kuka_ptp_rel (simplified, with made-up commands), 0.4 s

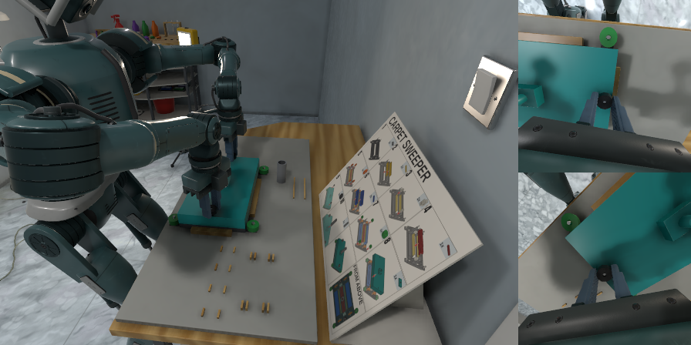R joints 104 38 -114 120 -88 71 105, 372 -128 74, 0 1 -100, 43 90 1, 25. L joints 87 41 -95 120 -95 85 -109, 372 127 75, 0 0 -100, 15 99 0, 24. Torso joints 396. Base. Camera 553 -661 543, -10 83 -55, 99 12 0

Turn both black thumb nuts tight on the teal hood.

R: PTP_REL {A1 0.00, A2 -0.12, A3 -0.05, A4 -0.02, A5 -0.07, A6 0.07, A7 0.16}
R: GRIP(0.0)
L: PTP_REL {A1 0.04, A2 -0.06, A3 -0.09, A4 -0.08, A5 0.01, A6 -0.01, A7 -8.22}
L: GRIP(0.1)
